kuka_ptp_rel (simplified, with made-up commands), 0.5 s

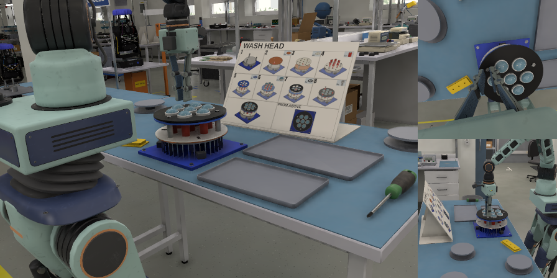R joints -58 33 -48 116 33 46 -19, 434 134 150, -1 -1 -100, 15 -99 1, 15. Torso joints 440. Base. Camera -334 -738 371, 67 68 -30, 70 -71 -6

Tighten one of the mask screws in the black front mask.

PTP_REL {A1 0.62, A2 0.44, A3 0.67, A4 0.17, A5 0.66, A6 -0.66, A7 -1.73}
